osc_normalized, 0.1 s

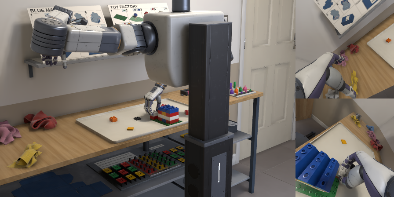R 477 -173 49, 1 0 -100, 0 100 0, 25, tips 14 24 124, 23 64 126, 6 65 124, -10 43 56, -22 41 51. L 379 381 397, 0 0 -100, -100 0 0, 96, tips 15 12 123, 21 -106 124, 4 -106 125, -13 -107 122, -28 -104 102. Base. Camera -1052 956 658, 78 -56 -27, -59 -81 -3

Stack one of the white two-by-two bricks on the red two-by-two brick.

[0.000, 0.000, 0.006, 0.000, 0.000, 0.000, 0.77, -0.012, -0.113, 0.044, 0.012, 0.062, 0.025, 0.000, 0.044, 0.025, 0.000, 0.000, 0.000, 0.000, 0.000, 0.000, 0.000, 0.000, 0.000, 0.000, 0.000, 0.000, -1.00, 0.000, 0.000, 0.000, 0.000, 0.000, 0.000, 0.000, 0.000, 0.000, 0.000, 0.000, 0.000, 0.000, 0.000, 0.000, 0.000, 0.000, 0.000]
